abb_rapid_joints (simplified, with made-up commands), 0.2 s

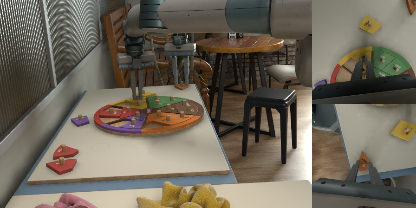R joints 82 66 -90 97 -94 83 -57, 576 -473 800, 0 0 -100, 100 -2 0, 36. L joints 91 -12 -104 52 -81 72 1, 681 -192 813, 6 -11 -99, -88 -47 0, 11. Torso joints 617. Base. Camera 192 1116 1198, 29 -91 -29, -96 -29 -6
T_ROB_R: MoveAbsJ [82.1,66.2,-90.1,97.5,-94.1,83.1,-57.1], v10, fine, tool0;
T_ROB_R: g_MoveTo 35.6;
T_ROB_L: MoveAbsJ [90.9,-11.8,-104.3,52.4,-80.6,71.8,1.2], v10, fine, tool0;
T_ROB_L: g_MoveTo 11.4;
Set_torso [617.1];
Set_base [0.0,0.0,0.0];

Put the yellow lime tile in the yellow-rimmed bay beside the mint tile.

T_ROB_R: MoveAbsJ [81.8,66.2,-90.2,97.4,-94.3,82.7,-57.2], v20, fine, tool0;
T_ROB_L: MoveAbsJ [90.6,-11.9,-104.5,52.3,-80.8,71.6,1.1], v20, fine, tool0;
T_ROB_L: g_MoveTo 0.0;
